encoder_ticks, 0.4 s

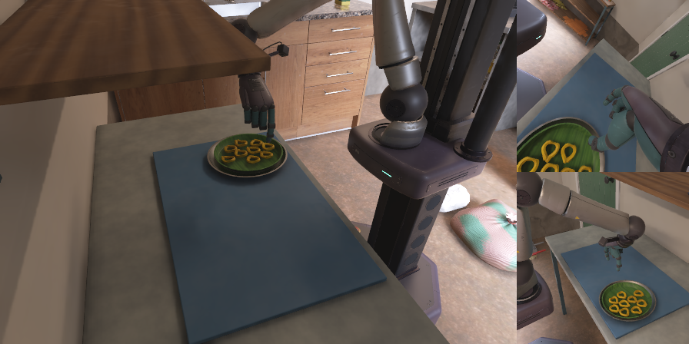R joints 65 24 40 100 20 74 -116, 414 -113 157, 0 -1 -100, 12 99 0, 47, tips 15 4 123, 15 89 124, 6 43 74, -10 40 66, -21 39 59. Torso joints 553. Base. Camera 766 574 586, -36 -73 -59, -90 44 -1
2784,2321,2508,3188,2277,2895,726,47,15,4,123,15,89,124,6,43,74,-10,40,66,-21,39,59,553,0,0,2048

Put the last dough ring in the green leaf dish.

2770,2309,2517,3169,2287,2912,754,47,15,4,123,15,89,124,6,43,74,-10,40,66,-21,39,59,553,0,0,2048
